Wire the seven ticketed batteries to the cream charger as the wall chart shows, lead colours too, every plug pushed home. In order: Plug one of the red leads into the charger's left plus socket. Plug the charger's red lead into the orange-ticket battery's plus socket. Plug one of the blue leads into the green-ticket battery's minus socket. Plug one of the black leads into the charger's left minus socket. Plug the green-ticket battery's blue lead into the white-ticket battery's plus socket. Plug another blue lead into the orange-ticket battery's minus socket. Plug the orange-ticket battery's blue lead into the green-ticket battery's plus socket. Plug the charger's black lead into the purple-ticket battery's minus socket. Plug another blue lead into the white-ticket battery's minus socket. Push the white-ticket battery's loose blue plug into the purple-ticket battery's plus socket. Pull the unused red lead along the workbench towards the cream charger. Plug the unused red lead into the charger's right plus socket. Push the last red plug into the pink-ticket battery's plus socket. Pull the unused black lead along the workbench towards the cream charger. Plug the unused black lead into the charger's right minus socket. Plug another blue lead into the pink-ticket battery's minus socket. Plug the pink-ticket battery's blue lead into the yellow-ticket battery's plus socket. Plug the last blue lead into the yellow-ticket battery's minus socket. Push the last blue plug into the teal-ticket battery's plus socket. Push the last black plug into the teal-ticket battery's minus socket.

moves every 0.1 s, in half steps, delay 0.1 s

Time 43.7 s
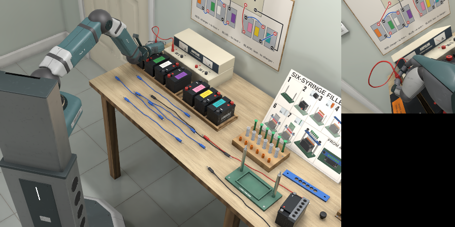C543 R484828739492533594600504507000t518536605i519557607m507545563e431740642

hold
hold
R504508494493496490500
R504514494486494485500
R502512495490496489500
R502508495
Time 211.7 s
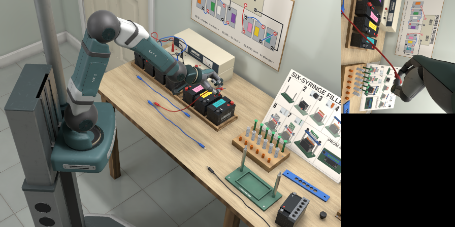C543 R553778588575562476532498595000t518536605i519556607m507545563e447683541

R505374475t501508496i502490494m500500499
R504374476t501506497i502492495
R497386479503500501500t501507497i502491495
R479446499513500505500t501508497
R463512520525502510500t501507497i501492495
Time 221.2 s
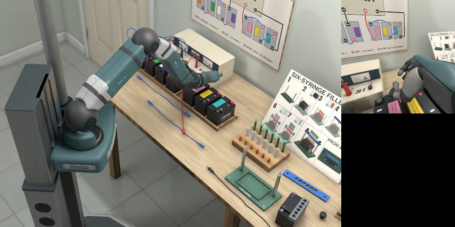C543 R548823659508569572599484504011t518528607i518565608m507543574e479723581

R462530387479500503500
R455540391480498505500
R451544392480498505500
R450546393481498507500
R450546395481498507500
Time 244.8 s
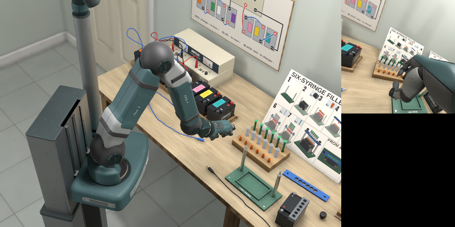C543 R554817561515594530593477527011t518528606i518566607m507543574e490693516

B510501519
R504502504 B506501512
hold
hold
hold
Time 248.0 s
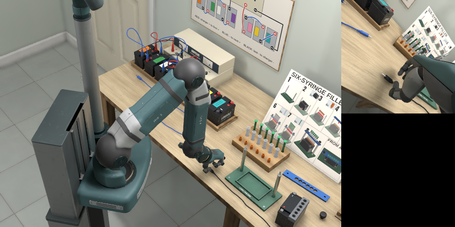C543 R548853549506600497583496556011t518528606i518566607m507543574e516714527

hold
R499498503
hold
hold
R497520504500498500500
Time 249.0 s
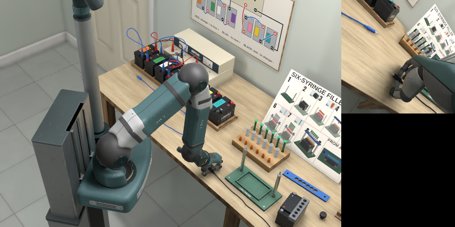C543 R546861551506600498582496558008t518531605i518563607m506543573e519721531

Rt500505499i500495498m500500497
Rt501507498i501493497
Rt501511496i502490496m500500497
Rt502514494i503488494m500500497
Rm500500497
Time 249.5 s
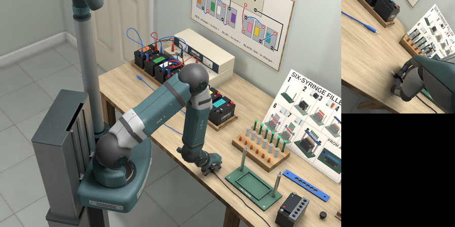C543 R546862552506600498582496558000t518536604i519558605m506543570e520722532

Rt502513494i501487493m500500497
Ri496487494m500500497
Rt503513493i497486493m500500497
hold
Rm500501498
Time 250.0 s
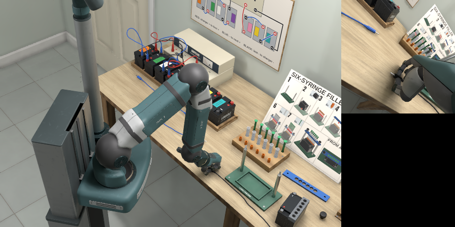C543 R546861552506600498582496558000t517538604i521558607m506543565e519722532

hold
hold
R501476497
R501446497
R499414498
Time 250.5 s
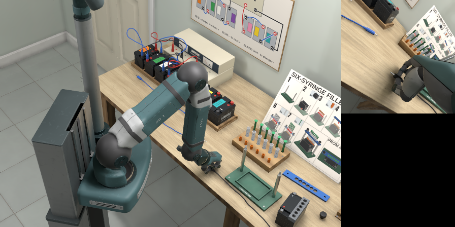C543 R546858552506600498582496558000t517538604i519558607m506544564e518719531

R497394504
R491394527503494501500
R481406556501488502500
R470432584502482504500
R464458603502478504500
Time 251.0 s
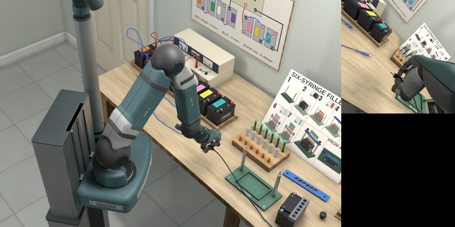C543 R543831560506600499578496563000t517538604i519558607m506544564e500698523

R458478614504476503500
R454488619504476503500
R448494617502476504500
R443498615502476504500
R435502612504476503500t503513493i502485490m500501499
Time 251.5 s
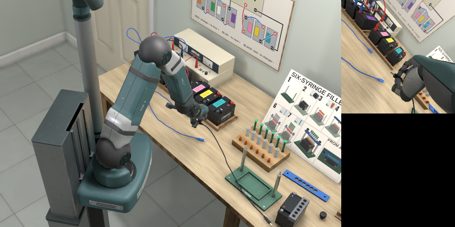C543 R531827590503600501562497578000t517538604i519558607m506544564e490696531

R431504610503476501500
R425508606503476501500
R422510603501476502500
R417514599501478502500
R413520594503478501500
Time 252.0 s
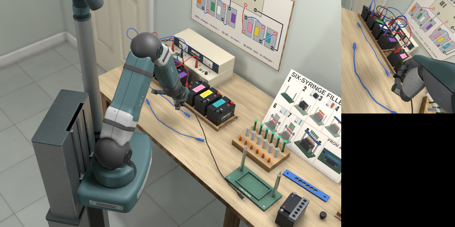C543 R512828618501600502543498590000t518538605i520558607m506545563e483701544

R411528591503478501500
R411534586502478499500
R410544580502478499500
R408554572500480500500
R408564563501482502500
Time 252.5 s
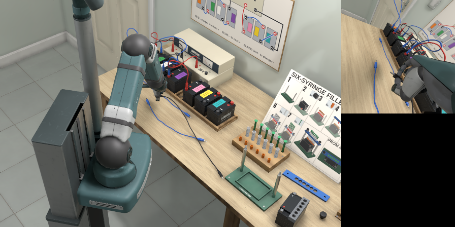C543 R489837640501600503523497597000t518538605i520558607m506545563e474712558

R413572554503484501500
R433576540503488501500
R453576527503492501500
R475566512
R490550503502498499500
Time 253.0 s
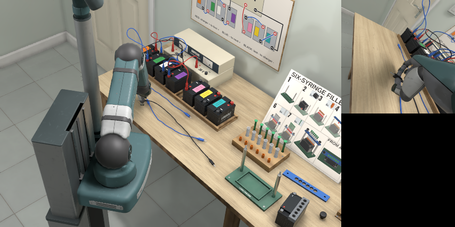C543 R471856652500600503512497599000t518538605i520558607m506545563e466730571

R497528499t504512493
hold
hold
hold
hold
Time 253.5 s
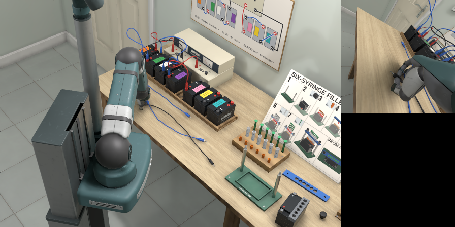C543 R471861652500600503511497599000t520538605i520558607m506545563e466735573

hold
R497502499
hold
hold
hold
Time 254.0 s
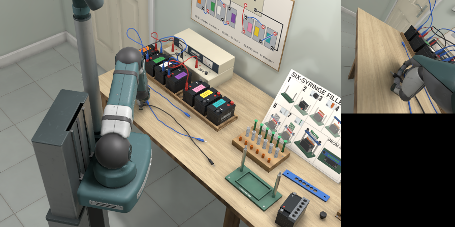C543 R471861652500600504511497599000t520538605i520558607m506545563e466736573

hold
hold
hold
Rt501506497i501492495
Rt500500501i500499500
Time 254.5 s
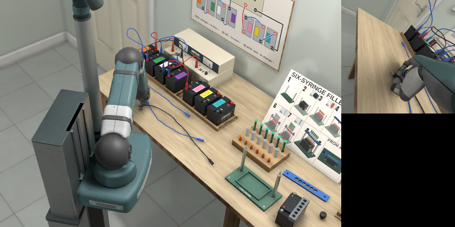C543 R470861652500600503511497599000t520538605i520558607m506545563e466736573

Rt500498500i500502500
Rt500496502i499504500
Rt499493501i499506500m500499503
Rt498492502i498507500m500499506
Rt498492502i498504500
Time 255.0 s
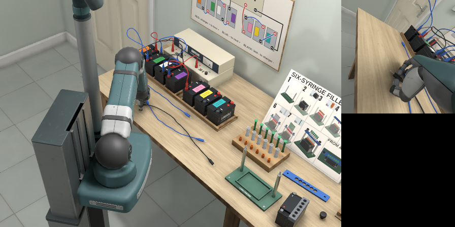C543 R470861652500600503511497599006t519532606i520563607m506545564e466736573

Rt498493501m500500506
Rm500500506
Ri499500501
Rt499498500
Rm500500501
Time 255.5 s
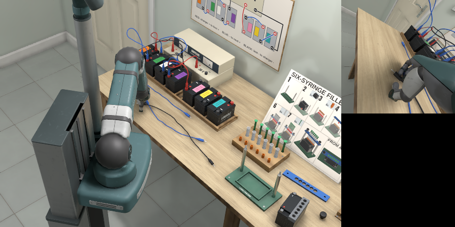C543 R470861652500600503511497599014t517526606i518566608m506544573e466735573

R500494500t500501501
R500478500t500502500i500497499
R500466500t501507498i501493497m500500497
R499466498t501509497i502491496
R500474500t501501501i500502501m500500501
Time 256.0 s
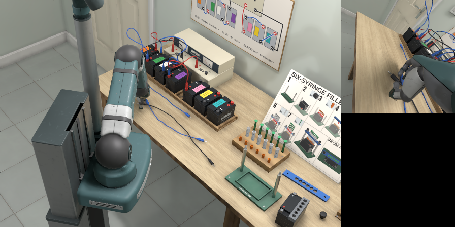C543 R470856651500600504511496599009t517529605i518562606m506544572e465732572

Rm500500502
hold
Rm500500501
hold
R508498489500502500500
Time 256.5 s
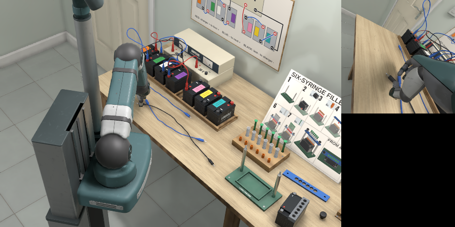C543 R471854652500600503511497599010t518529607i518565608m506544574e465730571

R525496470501506502500
R543494447501512502500
R560494428501516502500
R570492416501518502500
R574492410499520503500
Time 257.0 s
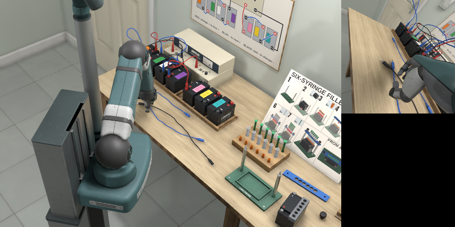C543 R481853639499600505521496598011t518529607i518565608m506544574e470725567

R576492409499522503500
R577492408499524503500
R579492407499526503500
R579492407501526502500
R579492407500526500500
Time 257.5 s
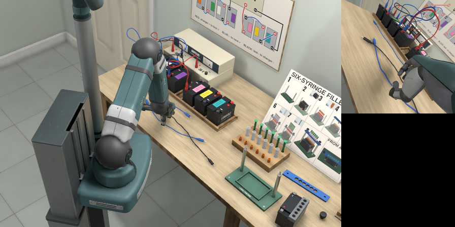C543 R502850614498600505543496590011t518529607i518565608m506544574e482716559

R580492405500528500500
R581492406501530502500
R581492406499530503500
R580492405499530503500
R580492405501532502500
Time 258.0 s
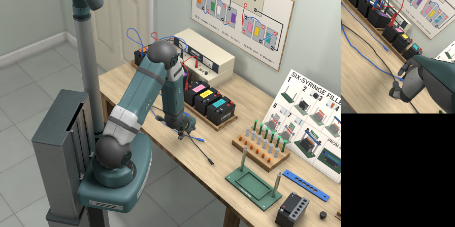C543 R522848590497600507566496575011t518529607i518565608m506544574e495711547

R582494404500532500500
R582492404500532500500
R577500408503532501500
R569514414502530499500
R553528436500522500500
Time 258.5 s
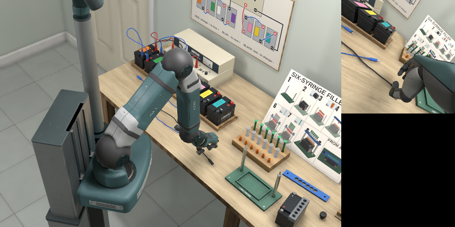C543 R543847566499600510585496552011t518529607i518565608m506544574e507709534

R529538468
R510534488
R504518496
R503504496
hold
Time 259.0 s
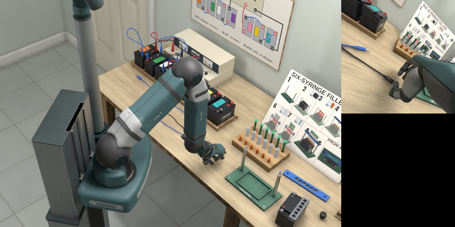C543 R548854560499600509589496546011t518529607i518565608m506544574e515715532

hold
R495516512500496500500t500502499i500498499
R491532522498492501500t500504498i500496498m500500498
R494536519t500502499i500499499m500500501
R495530509500496500500t500503499i500498499m500500499
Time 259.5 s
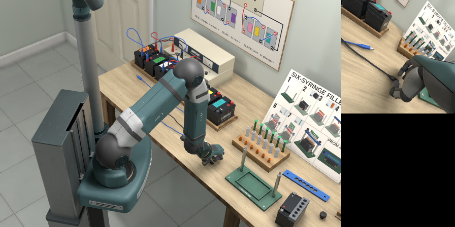C543 R547858563499600508587497549007t518531606i518563607m506544573e516719534

R496518502t500503501i500497501m500500501
hold
Ri500496501
Rt500502501i501496501
R501504502t500503501i501495501
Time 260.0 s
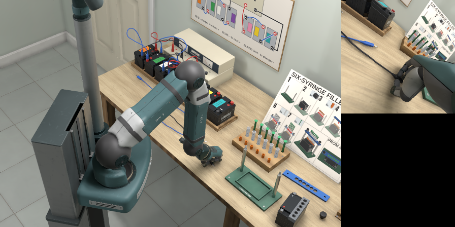C543 R546861563499600508587497550003t518534606i518560608m507544574e517722536

Rt500498501i500499500
Rt500501499i500499498m500500499
R500504500500500500500t501503498i501497497m500500497
Rt501504498
Rt501505499i500495499m500500497
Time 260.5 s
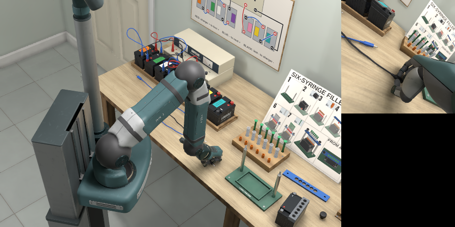C543 R546861563499600508587497550001t517535605i519558607m507544572e517722536

Rm500500497
Rm500500497
Rt501505498i501495498m500500497
Rm500500497
hold
R499502498499498498500m500500497
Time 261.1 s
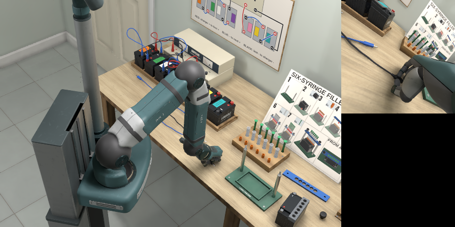C543 R547861563499600508587497550000t518535605i519557607m507544567e517722536

R500502500493488495500
R500502500484476490500
R498502501477464485500m500501498
R498502501473454478500
R498502501472450471500
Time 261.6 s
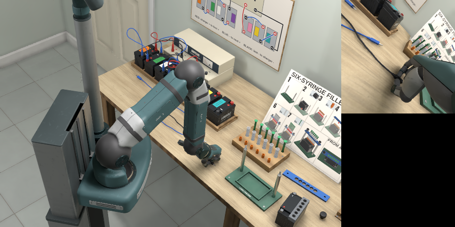C543 R547861563506600499577496564000t518535605i519557607m507544564e516722537

R497502499472448465500
R496502500473448460500
R496504500476450456500
R497504499481458456500
R497504499485464456500
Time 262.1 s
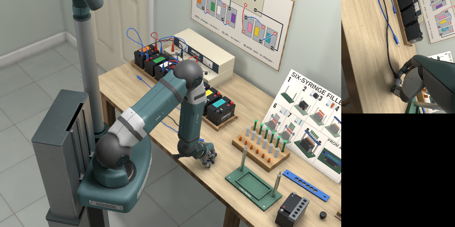C543 R548860563544589487536495593001t518535605i519557607m507545563e516725540

R497504499489472459500
R499504498493478463500
R499506498494484470500
R499504498497488475500
R499504498497492486500
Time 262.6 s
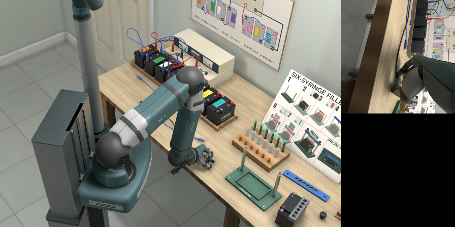C543 R549859564575566495511496599001t518535605i519557607m507545563e518735545

hold
R499504498499500498500
hold
hold
hold
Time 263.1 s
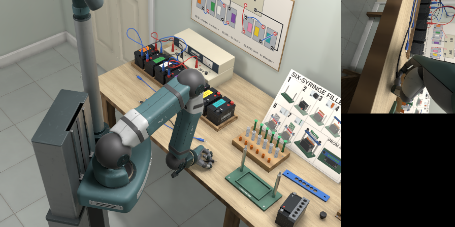C543 R549859564579561497508496600001t518535605i519557608m507545563e519738546

hold
hold
hold
hold
hold
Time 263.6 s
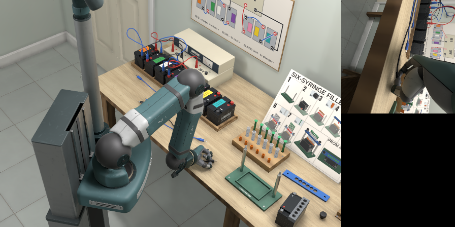C543 R549859564579561497508496600001t518535605i519557608m507545563e519738546

hold
hold
hold
hold
R502500499t502509497i502490495m500500501
R502476499500500500500t502514493i503485491
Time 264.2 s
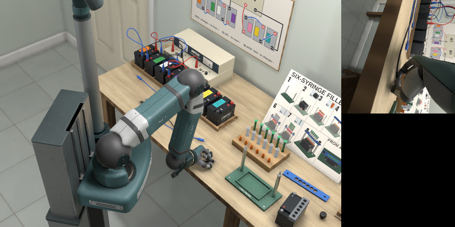C543 R549859564579561497508496600001t518535605i519557608m507545563e519738546

R500444500502500499500t502516492i503484490
R501412506t502517491i503484490
R502392513500498500500m500500499
R504382518500496500500
R505378520
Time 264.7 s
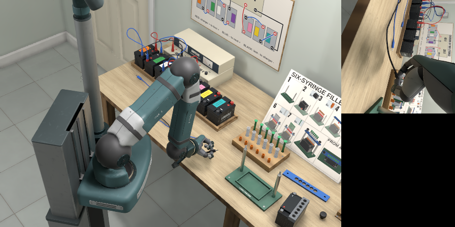C543 R549842565579561497507495600000t518536605i519557608m507545563e511719540

R506378521500496500500
R505380524500496500500
R505380524500496500500
R505378524500496500500
R505378524500496500500
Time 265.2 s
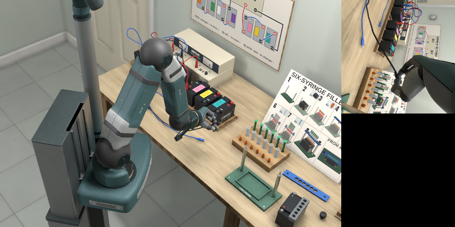C543 R550808572579561500503495600000t518536605i519557608m507545563e488691522

R505378524
R506378526500496500500
R504380527
R504380527500496500500
R506378526
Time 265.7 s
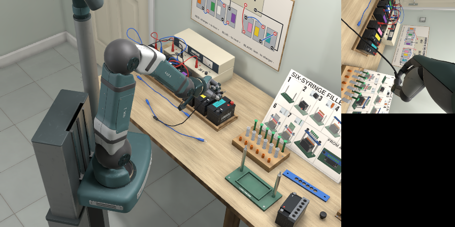C543 R551774579579561503500496600000t518536605i519557608m507545563e466681502

R505378524500498500500
R503382528503498501500
R490400543508498507500
R475428562515498513500
R459488571520498519500
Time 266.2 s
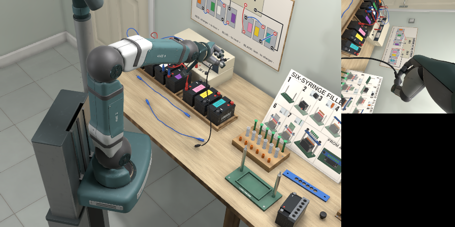C543 R551742587578563506497493600000t518537605i519557608m507545563e457680494

R447548573525500523500
R441578571527502527500
R441586569525502528500
R441586569525502528500
R441586569523502529500
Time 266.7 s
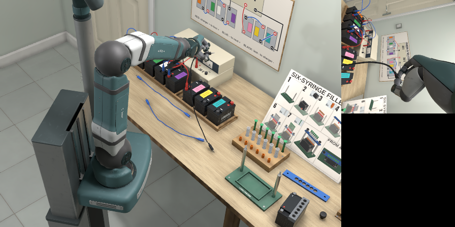C543 R537753606562576521502472596000t518537605i519557608m507545563e462680502

R440588568523500529500
R441588569521502530500
R442586573523502533500
R450580578524504535500
R470564593525510541500
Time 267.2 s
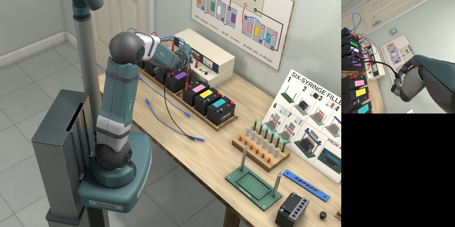C543 R522777626539585536515455588000t518537605i519557608m507545563e470686521

R492544606527516547500
R517520612528520548500
R538498613528522548500
R550492609528524548500
R556500604531524549500
